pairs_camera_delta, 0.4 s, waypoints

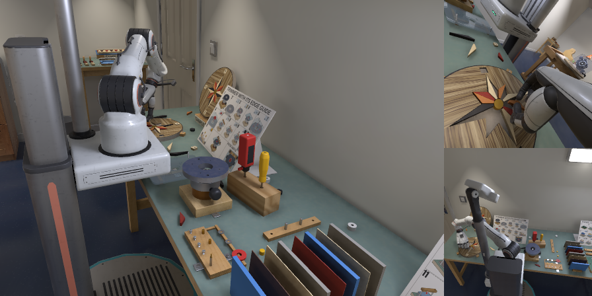R -395 -128 1634, -8 94 33, -43 27 -86, 0, tips 24 50 155, 26 80 157, 9 62 100, -14 58 89, -31 57 80. Base. Camera 1434, 4 -91 -41

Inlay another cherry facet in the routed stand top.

position x=+2 y=+1 z=+1 rotation rx=+0.3 ry=-0.1 rz=+0.2 thumb thumb_x=+0 thumb_y=+3 thumb_z=-1 index index_x=+0 index_y=-3 index_z=-1 middle middle_x=+0 middle_y=+0 middle_z=+0 ring ring_x=+0 ring_y=+0 ring_z=+0 little little_x=+0 little_y=+0 little_z=+0 | base forward=+0 left=+0 turn_left=+0.0
